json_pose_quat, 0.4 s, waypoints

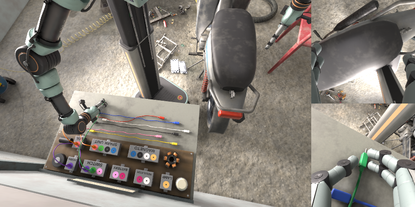R -37 -419 22, -38 67 -64, 58 71 40, 14, tips 0 -16 145, 12 15 147, -12 15 147. L 502 326 221, 0 0 -100, 0 -100 0, 126, tips 0 75 145, 12 -74 147, -12 -74 147. Base. Camera 501 -447 844, -32 24 -91, 76 64 -10
{"right": {"position": [-0.037, -0.419, 0.022], "rotation": [0.298, -0.228, -0.876, -0.303], "gripper": 0.014, "thumb": [0.000, -0.016, 0.145], "index": [0.012, 0.015, 0.147], "middle": [-0.012, 0.015, 0.147]}, "left": {"position": [0.502, 0.326, 0.221], "rotation": [0.000, 1.000, 0.000, -0.001], "gripper": 0.126, "thumb": [0.000, 0.075, 0.145], "index": [0.012, -0.074, 0.147], "middle": [-0.012, -0.074, 0.147]}, "base": [0.000, 0.000, 0.000]}

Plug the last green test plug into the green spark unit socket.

{"right": {"position": [-0.037, -0.419, 0.017], "rotation": [0.297, -0.225, -0.878, -0.300], "gripper": 0.002, "thumb": [0.000, -0.012, 0.146], "index": [0.012, 0.007, 0.147], "middle": [-0.012, 0.010, 0.146]}, "left": {"rotation": [0.000, 1.000, 0.000, -0.002]}}
